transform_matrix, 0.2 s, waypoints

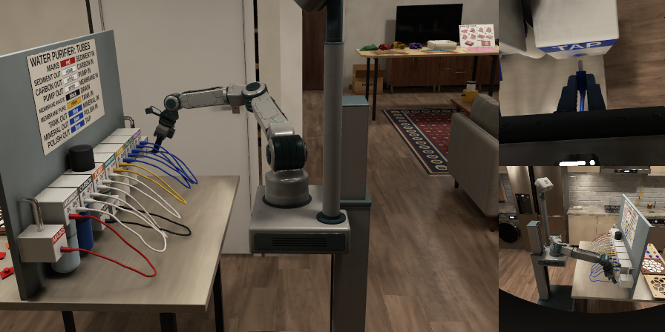R 620 -427 138, 44 0 -90, -1 -100 0, 12. Base. Camera 22 1564 768, 10 -94 -33, -100 -9 -4
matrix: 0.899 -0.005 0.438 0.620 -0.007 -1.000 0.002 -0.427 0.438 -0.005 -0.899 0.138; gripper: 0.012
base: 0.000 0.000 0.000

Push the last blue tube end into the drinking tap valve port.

matrix: 0.898 -0.007 0.440 0.628 -0.008 -1.000 0.000 -0.427 0.440 -0.004 -0.898 0.138; gripper: 0.000
base: 0.000 0.000 0.001
